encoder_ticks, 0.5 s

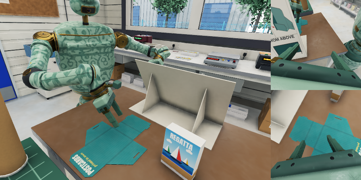R joints 75 19 -56 73 -144 89 -37, 660 -68 67, 34 38 -86, 80 -60 5, 74. L joints 2 70 9 121 141 -77 123, 406 265 127, 19 -82 -54, -95 -2 -31, 110. Torso joints 273. Base. Camera 1103 -283 429, -75 50 -43, 54 84 3
2901,2264,1412,2880,406,3058,1623,74,2072,2840,2154,3423,3647,1176,3446,110,273,0,0,2048

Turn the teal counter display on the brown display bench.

2940,2176,1393,2713,407,3045,1638,74,2072,2839,2155,3423,3648,1175,3445,110,273,0,0,2048
